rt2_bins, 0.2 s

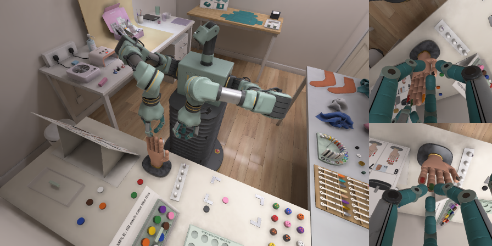R 528 -44 266, 7 -2 -100, 28 96 1, 13, tips 0 -14 147, 13 7 147, -13 7 147. L 466 72 242, 11 -14 -99, 14 98 -12, 20, tips 0 18 147, 15 -9 147, -16 -9 147. Base. Camera 926 252 844, -63 -25 -73, -42 91 6

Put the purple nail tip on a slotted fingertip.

0 128 128 132 128 128 128 231 128 128 128 128 128 128 128 128 128 128 128 128 128 128 128 220 128 128 128 128 128 128 128 128 128 128 128 128
